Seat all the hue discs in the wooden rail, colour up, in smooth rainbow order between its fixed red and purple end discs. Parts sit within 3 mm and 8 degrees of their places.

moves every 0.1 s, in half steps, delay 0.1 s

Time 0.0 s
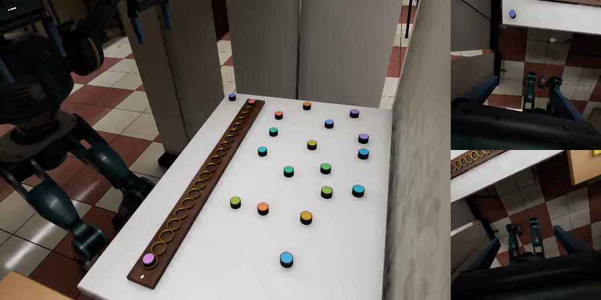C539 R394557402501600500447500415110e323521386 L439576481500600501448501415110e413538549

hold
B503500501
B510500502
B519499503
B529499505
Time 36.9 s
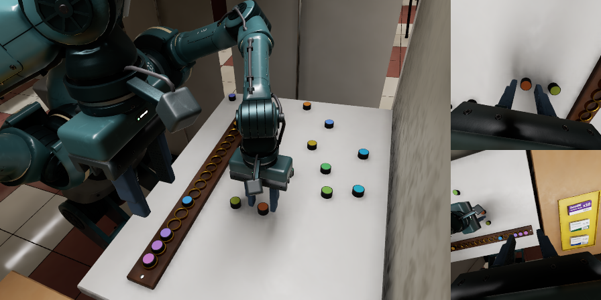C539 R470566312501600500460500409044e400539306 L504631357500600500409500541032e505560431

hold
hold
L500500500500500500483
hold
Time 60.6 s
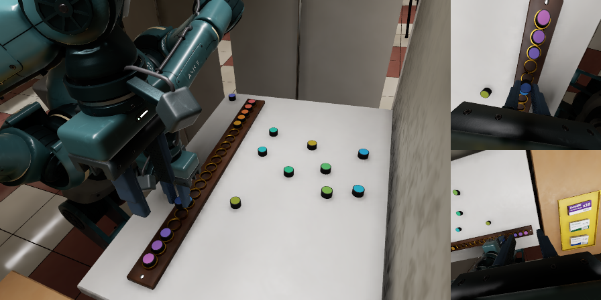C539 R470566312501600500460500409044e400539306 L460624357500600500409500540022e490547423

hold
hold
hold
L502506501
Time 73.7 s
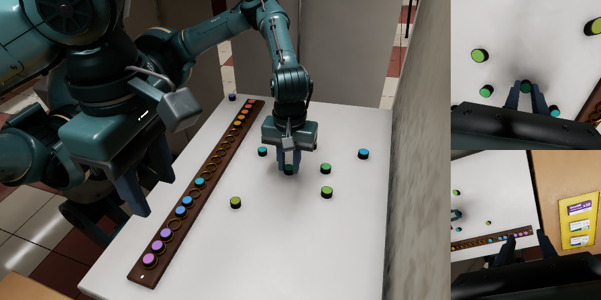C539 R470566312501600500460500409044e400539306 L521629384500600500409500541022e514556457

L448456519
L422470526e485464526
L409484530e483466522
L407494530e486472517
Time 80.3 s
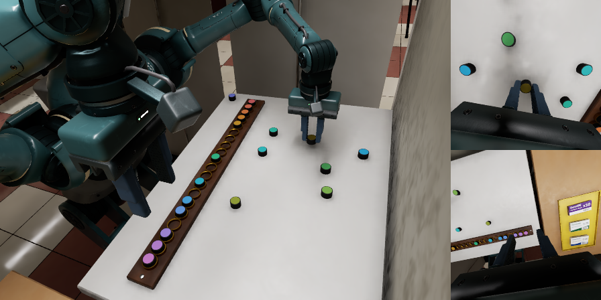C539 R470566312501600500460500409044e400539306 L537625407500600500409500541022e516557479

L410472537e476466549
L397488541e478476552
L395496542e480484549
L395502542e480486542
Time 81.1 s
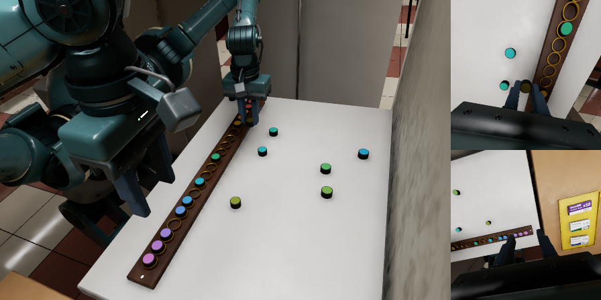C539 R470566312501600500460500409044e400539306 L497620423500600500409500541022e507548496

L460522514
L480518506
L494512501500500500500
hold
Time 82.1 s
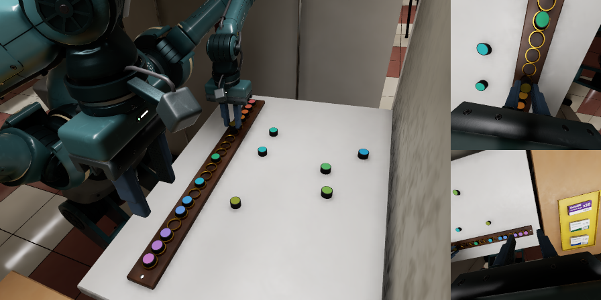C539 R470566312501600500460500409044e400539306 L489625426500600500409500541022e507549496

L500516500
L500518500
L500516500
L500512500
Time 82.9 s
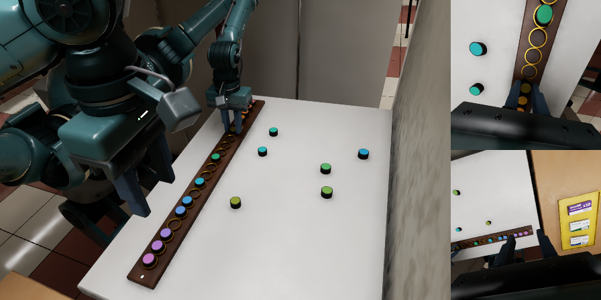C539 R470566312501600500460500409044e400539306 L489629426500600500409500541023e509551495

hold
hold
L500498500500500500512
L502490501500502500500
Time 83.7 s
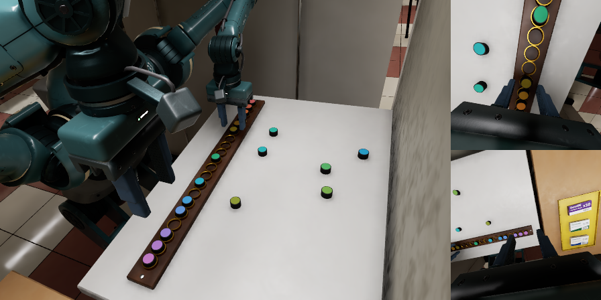C539 R470566312501600500460500409044e400539306 L491624428498600498412499547044e506553503

L524488577493530507500
L517496587493532507500
L508498591494532506500
L498500592496532507500
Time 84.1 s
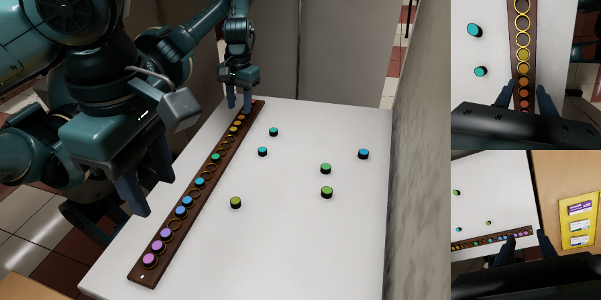C539 R470566313501600500460500409044e400539306 L495622445491599493425498566044e496568526

L489502591495532508500
L482502591495532508500
L477504587495532508500
L473510578496532507500
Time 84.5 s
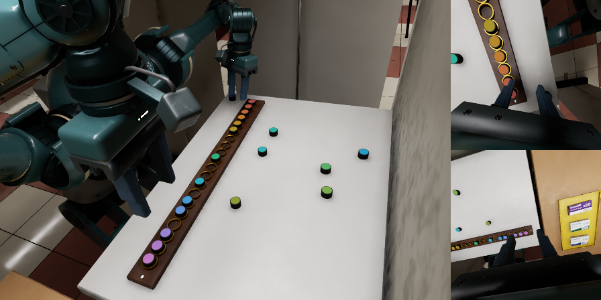C539 R470566313501600500460500409044e400539306 L492622464484598491442498582044e479587541

L475516565494532506500e435576523
L481522547496528507500
L489524528497520505500
L494520513501510503500
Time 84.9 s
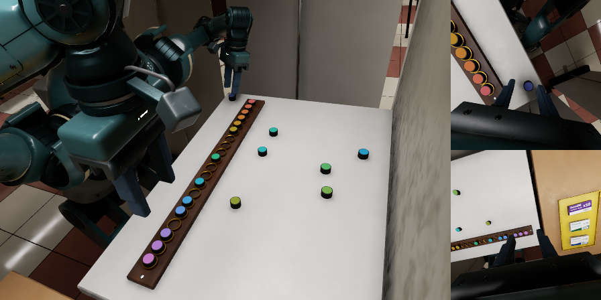C539 R470566313501600500460500409044e400539306 L488625476477597490461500592044e468600544

L498512503e492494505
hold
L503502499500500500500
L503500499
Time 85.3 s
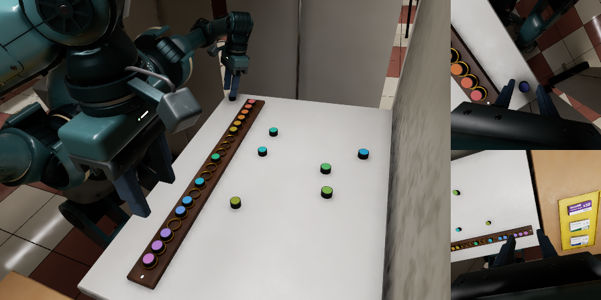C539 R470566312501600500460500409044e400539306 L487628477476597491464500593044e467599545

L500500500
hold
hold
L500510500500500500496
L501518498500500500488
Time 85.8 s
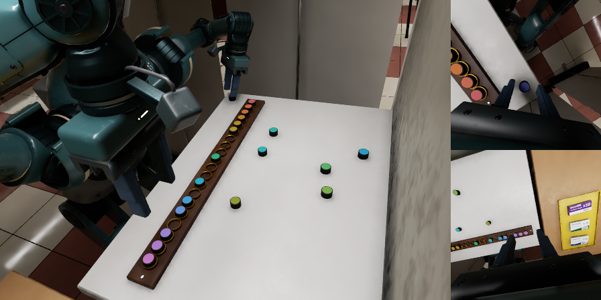C539 R470566312501600500460500409044e400539306 L487628477476597491464500593040e467599545

L501518498
L501512498
hold
hold
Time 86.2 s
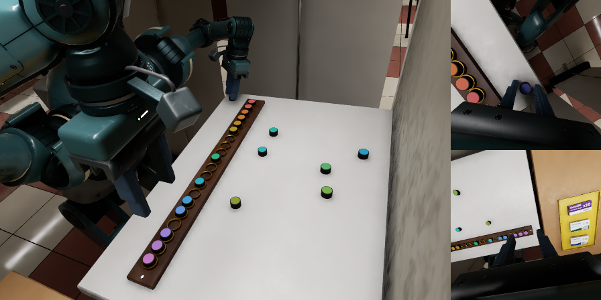C539 R470566312501600500460500409044e400539306 L488631477476597491464500593032e466600545

L500500500500500500483
hold
hold
hold
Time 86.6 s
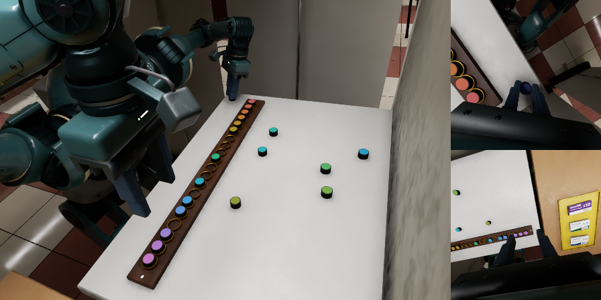C539 R470566312501600500460500409044e400539306 L488631477476597491464500593022e466600545

L500498500
L500486500
L499472497500498500500
L499460483500492500500
L499454461500488500500
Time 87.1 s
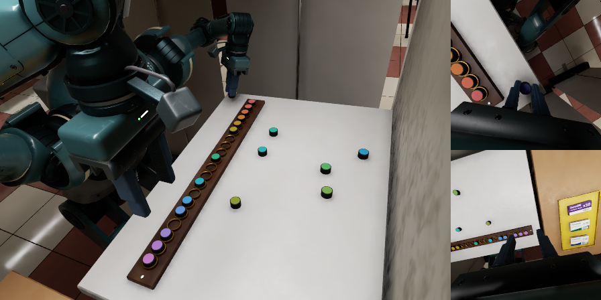C539 R470566313501600500460500409044e400539306 L487626475476597490461500592022e469597544

L497462431500486500500
L496474407499484502500
L492488395499484502500
L491496392497484501500
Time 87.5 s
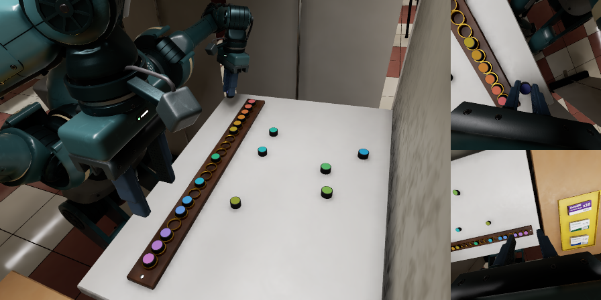C539 R470566312501600500460500409044e400539306 L486620458477597489451499587022e486581537

L488500390497482501500
L488500390497482501500e574420412
L485500390498484499500e566422402
L482500391498484499500e557432394
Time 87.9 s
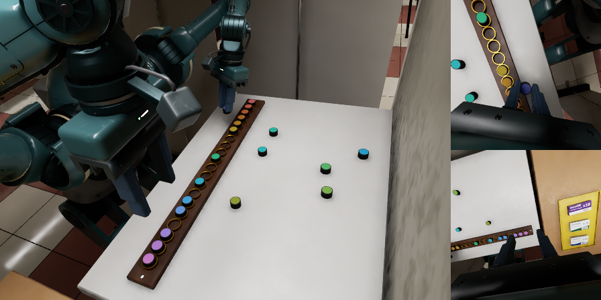C539 R470566313501600500460500409044e400539306 L483620434479597486441499581022e502563517

L481500393497482501500e545444389
L480500394497482501500e534450389
L477500392497482501500e524456385
L474500393497484501500e514462383
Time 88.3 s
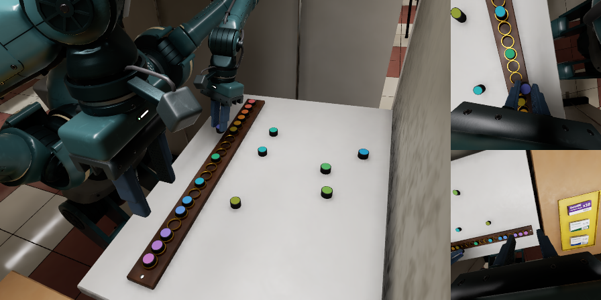C539 R470566313501600500460500409044e400539306 L479620412481597483431499572022e510551492

L473500394497484501500e504466383
L473500394498482499500
L470500395498482499500
L467500396497484501500e479482392
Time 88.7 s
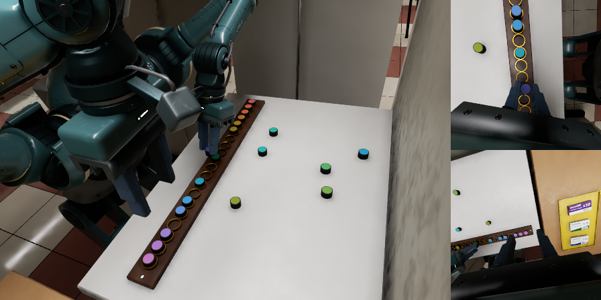C539 R470566313501600500460500409044e400539306 L472620389484597481422500563022e509545466

L463498398499484502500e472484396
L463498398500482500500e465490399
L461500399498482499500e460496403
L461500401497484501500e456500410
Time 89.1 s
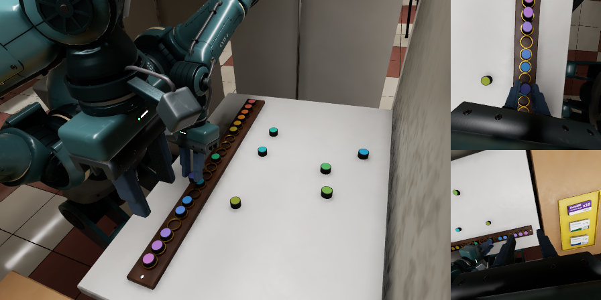C539 R470566312501600500460500409044e400539306 L464620368486597479415499553022e502543444

L463502410497484501500
L466506423498484499500
L475514443498486499500
L484520461498488499500
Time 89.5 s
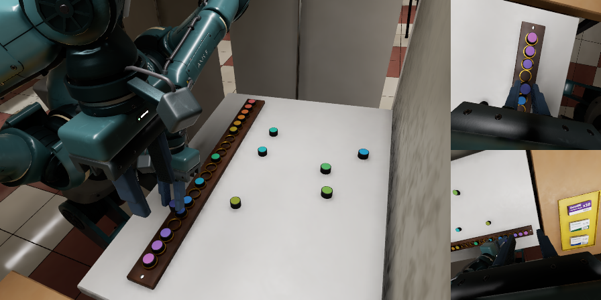C539 R470566312501600500460500409044e400539306 L457621351489597477410500543022e493544429

L495518482
L499512494
hold
hold
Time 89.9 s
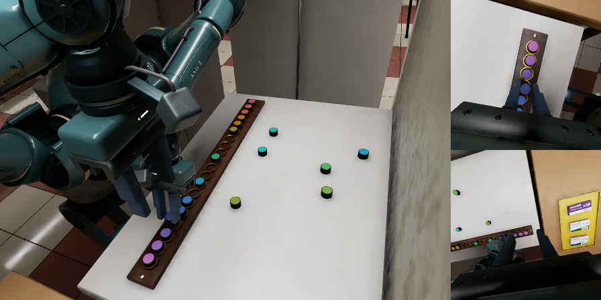C539 R470566313501600500460500409044e400539306 L456624349490597476409500540022e492546426

hold
L503506499
L504512500
L502516501e499502497
L500516500e498502496
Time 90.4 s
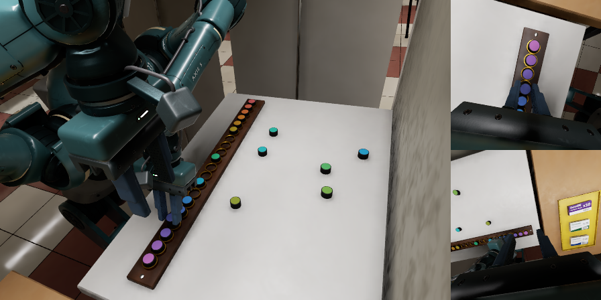C539 R470566312501600500460500409044e400539306 L456626349490597476409500540022e492546426

L500516500e498502496
L500512500
L501510498
hold
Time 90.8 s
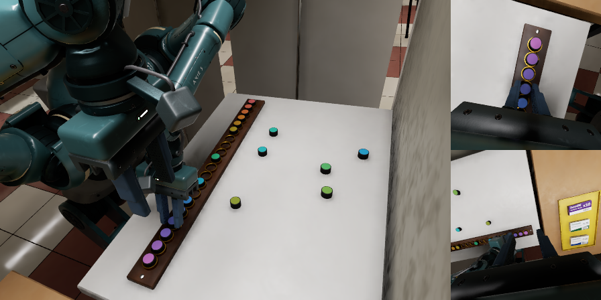C539 R470566313501600500460500409044e400539306 L456629349490597476409500540022e491547425

L500502500
hold
L500502500500500500510
hold
hold
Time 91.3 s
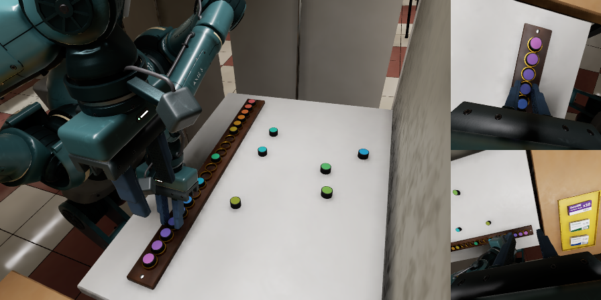C539 R470566312501600500460500409044e400539306 L456629349490597476409500540030e492547425

hold
L500498500500500500512
L502488501
L506478502503500499500
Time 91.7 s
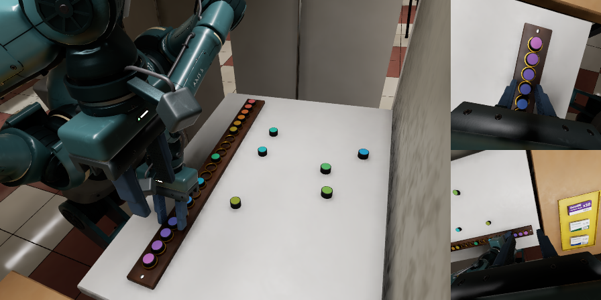C539 R470566312501600500460500409044e400539306 L456629349490597476409500540044e492547425

L522474510507500497500
L543476518509500497500
L564482527512500496500e519496526
L575490534513500494500e522498529
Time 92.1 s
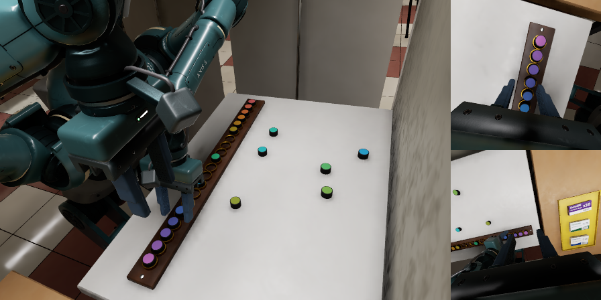C539 R470566312501600500460500409044e400540306 L463623352492598481409500540044e494546429

L582496536514500493500e523502527
L584502535514500493500e523506524
L575510532515500495500e518508516
L563516528515500495500
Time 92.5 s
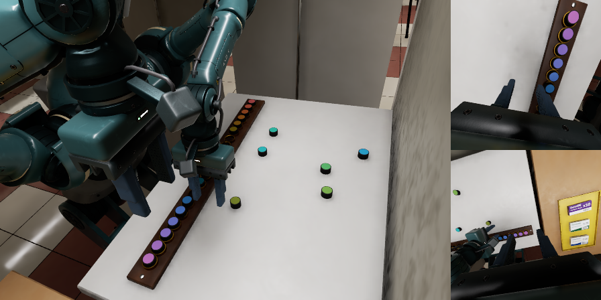C539 R470566313501600500460500409044e400539306 L480623359496600492409500540044e499547434

L545522519512500493500
L527524510509500494500
L511520505
L502512501
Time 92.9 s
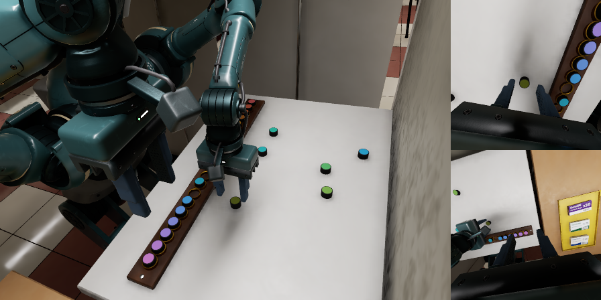C539 R470566312501600500460500409044e400539306 L489627363500600500409500540044e501549434

hold
L498502499
hold
hold
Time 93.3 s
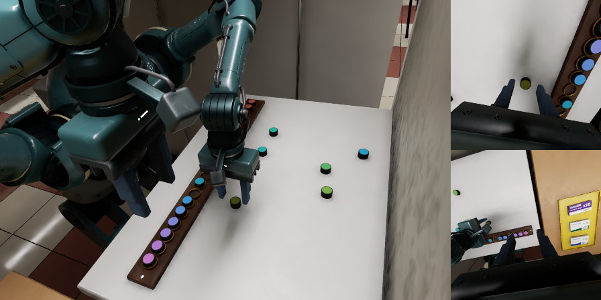C539 R470566312501600500460500409044e400539306 L489629363500600500409500540044e501549433

L502510501500500500496
L501518503500500500488
L501520503
L502514501
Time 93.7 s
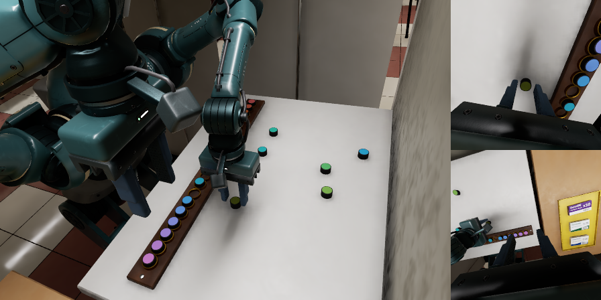C539 R470566312501600500460500409044e400539306 L489631363500600500409500540032e501551433

hold
hold
L500500500500500500483
hold
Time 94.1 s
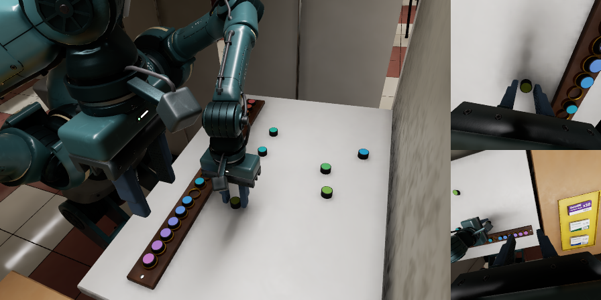C539 R470566312501600500460500409044e400539306 L489632363500600500409500540024e501551433

hold
hold
L500498500
L500488500
L499474502
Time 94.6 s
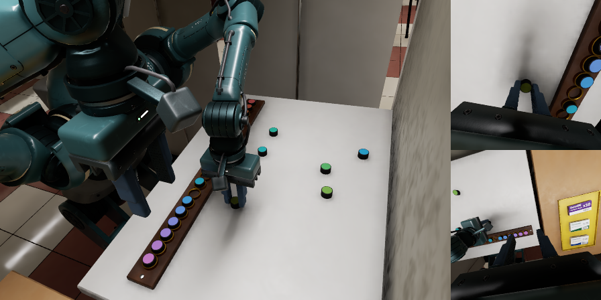C539 R470566312501600500460500409044e400539306 L489631363500600500409500540022e501551433

L500458512e494476517
L498450525e495466530
L497456553e504464553
L496470581e512466574
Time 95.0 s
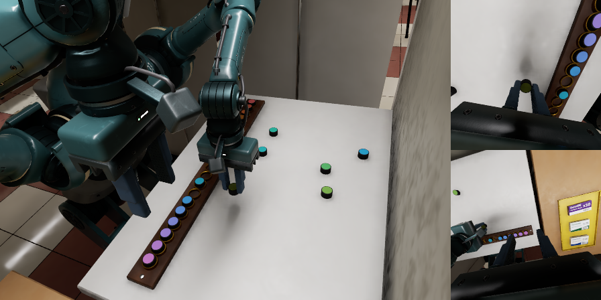C539 R470566312501600500460500409044e400539306 L489622369500600500409500540022e501544440

L496484595e512470584
L495494597e512478584
L497500598e510484585
L497502598e506488587
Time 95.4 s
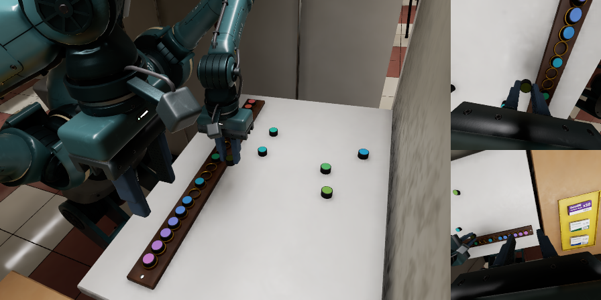C539 R470566312501600500460500409044e400539306 L488620390500600499409500540022e504539459

L497502598e502492589
L495502597
L496504588503500499500
L496508576
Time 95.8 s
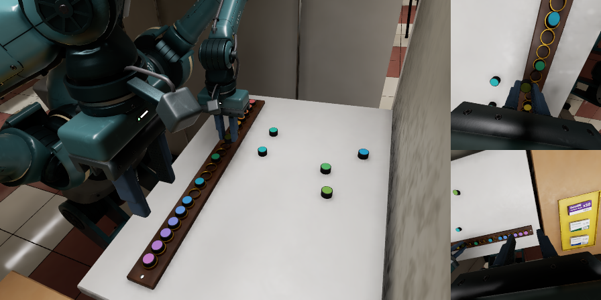C539 R470566313501600500460500409044e400539306 L487620410500600499408500540022e504538478

L499516557
L499520538e498506529
L499518516
L500512504
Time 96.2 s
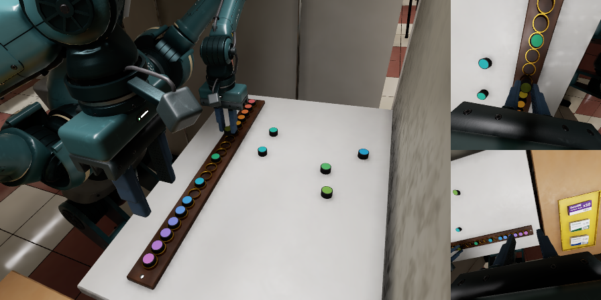C539 R470566313501600500460500409044e400539306 L486624419500600500409500540022e504540486

L500506500500500500500
hold
L500500500
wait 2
L502506501
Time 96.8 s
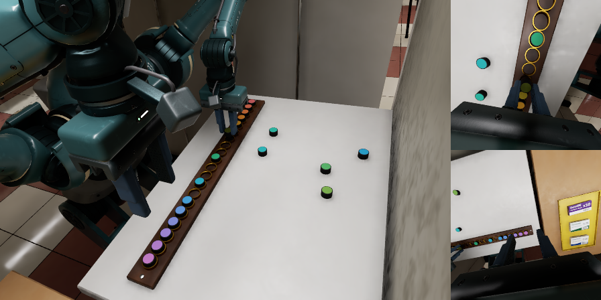C539 R470566312501600500460500409044e400539306 L486624419500600500409500540022e504540486

L501512503
L501516503
L500518500
L500516500
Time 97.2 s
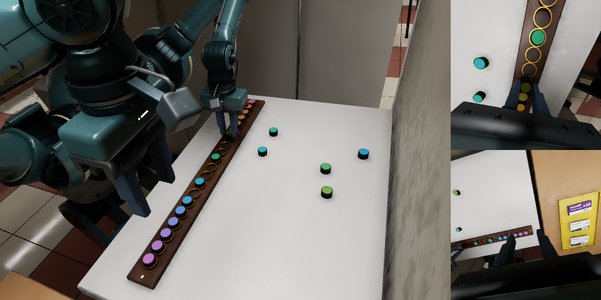C539 R470566313501600500460500409044e400539306 L486628419500600500409500540022e505541485

L500512500
hold
hold
L500500500500500500510
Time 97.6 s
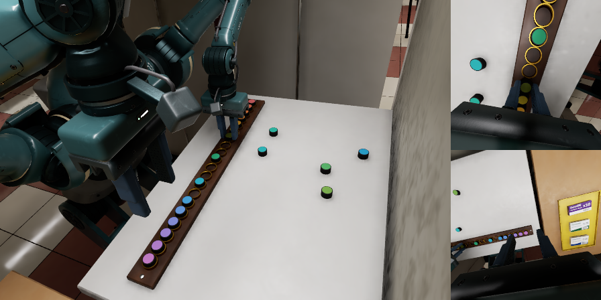C539 R470566313501600500460500409044e400539306 L486629419500600500409500540022e506542484

hold
hold
hold
L501498498500500500512
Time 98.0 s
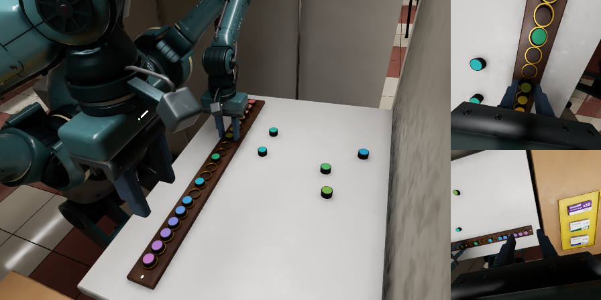C539 R470566312501600500460500409044e400539306 L486629419500600500409500540032e506542484

L503488499
L508476503
L529470507e492498528
L554474509e494506534
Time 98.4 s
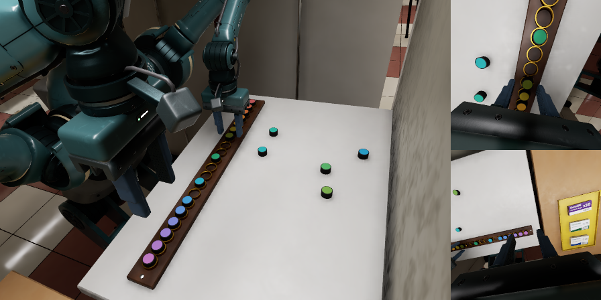C539 R470566312501600500460500409044e400539306 L489625420500600500409500541044e505542488

L580482513e502520537
L596492517e509526534
L596504517e512528526
L581514514e510524514
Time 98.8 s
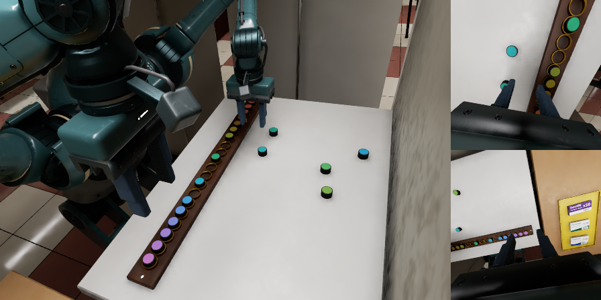C539 R470566313501600500460500409044e400539306 L508623423499600500409499540044e506547495

L557522508
L534526506
L516522501
L504514500
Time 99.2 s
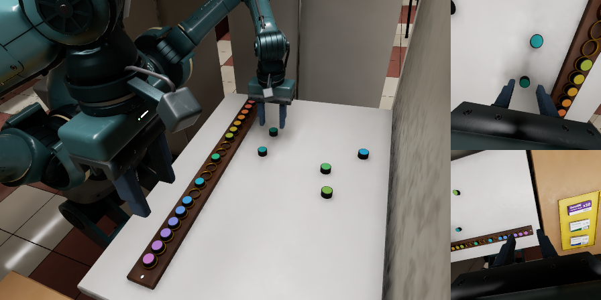C539 R470566313501600500460500409044e400540306 L517628424499600500409499541044e508550495

hold
L500502500
hold
hold
L500510500500500500496
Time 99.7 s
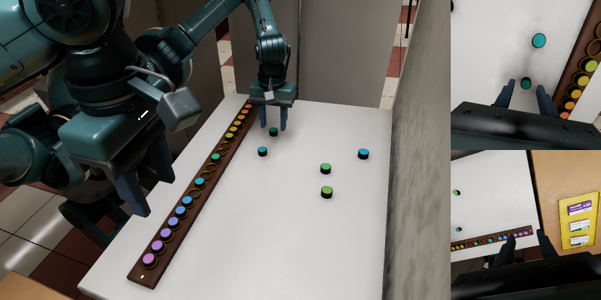C539 R470566312501600500460500409044e400540306 L517629424500600500409500541044e508551495

L499518502500500500488e508516503
L499518502
L500512500
L500506500
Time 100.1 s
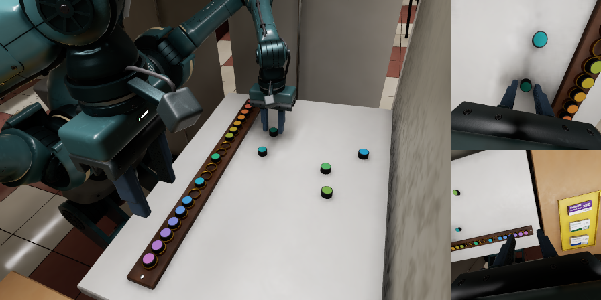C539 R470566313501600500460500409044e400540306 L517632424500600500409500541032e510553495

hold
hold
L500500500500500500482
hold
hold
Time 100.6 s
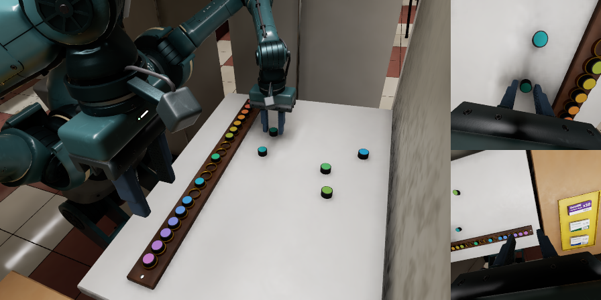C539 R470566312501600500460500409044e400540306 L517632424500600500409500541026e510553495

hold
L500498500
L500486500
L498470496
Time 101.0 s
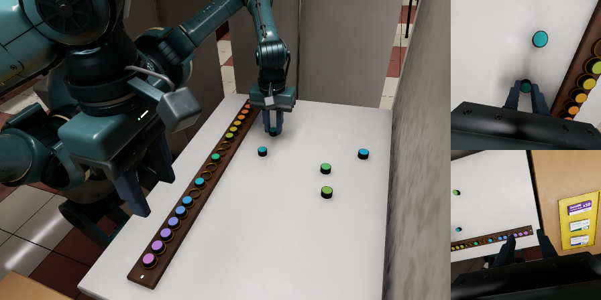C539 R470566312501600500460500409044e400540306 L517632424500600500409500541022e509553495

L486456489
L470450476
L446458458e492464464
L424474441e495460442
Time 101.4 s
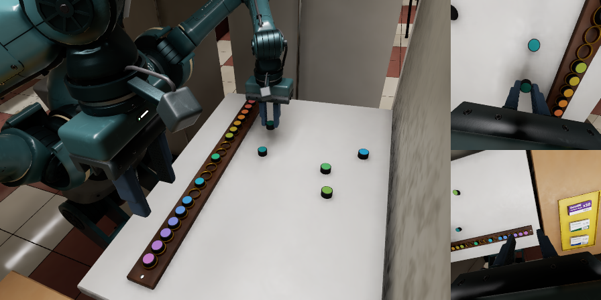C539 R470566313501600500460500409044e400539306 L512622421500600500409500540022e508548492

L413488432e494462425
L411498431e494468417
L411500431e490472413
L411502431e485476412
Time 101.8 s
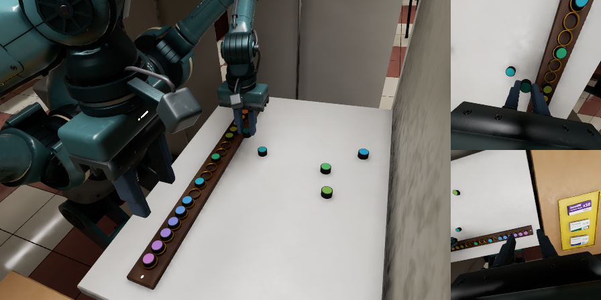C539 R470566313501600500460500409044e400539306 L494620406500600501409500540022e506540473

L419504438e482482417
L430506446e481488426
L449514460e486496444
L468520472e491502459
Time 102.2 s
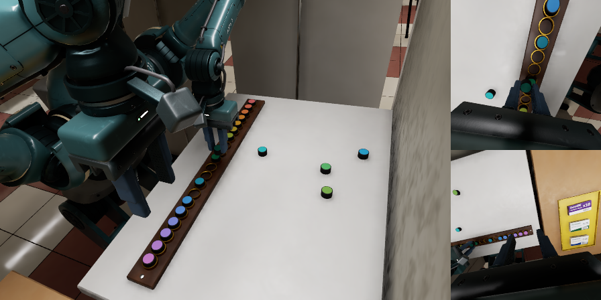C539 R470566312501600500460500409044e400539306 L477621394500600501409500540022e502537457

L485518486
L496512495
hold
L501502503
